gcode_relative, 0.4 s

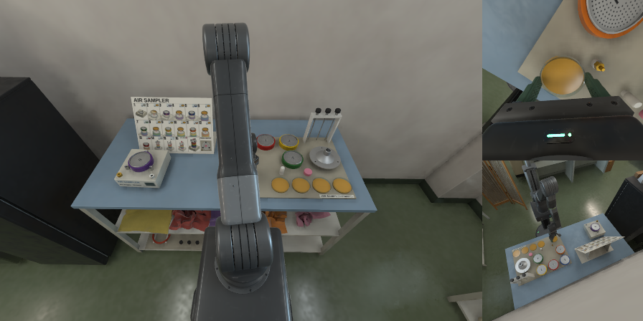R 450 -14 821, 0 -1 -100, 72 -69 0, 86. Base. Head 1 49. Camera -90 1 1571, 65 1 -76, 2 -100 0

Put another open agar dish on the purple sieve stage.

G91 G1 X11.6 Y89.3 Z16.9 A0.3 B0.1 C1.5 S81.2
